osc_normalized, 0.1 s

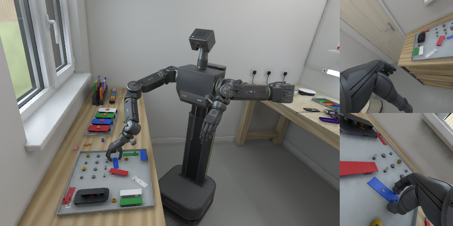R 642 -158 817, 0 0 -100, 82 -57 0, 31, tips 13 18 105, 19 62 106, 5 61 105, -8 34 56, -18 33 50. L 476 273 1082, 0 0 -100, -100 0 0, 81, tips 13 10 103, 18 -89 104, 3 -90 105, -11 -90 102, -24 -88 86. Base. Camera 1231 556 1525, -76 -50 -42, -57 81 8

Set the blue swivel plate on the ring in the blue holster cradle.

[0.000, 0.000, 0.000, 0.000, 0.000, 0.000, 0.45, 0.000, 0.011, 0.000, 0.000, -0.016, 0.000, 0.000, -0.016, 0.000, 0.000, 0.000, 0.000, 0.000, 0.000, 0.000, 0.000, 0.000, 0.000, 0.000, 0.000, 0.000, -1.00, 0.000, 0.000, 0.000, 0.000, 0.000, 0.000, 0.000, 0.000, 0.000, 0.000, 0.000, 0.000, 0.000, 0.000, 0.000, 0.000, 0.000, 0.000]
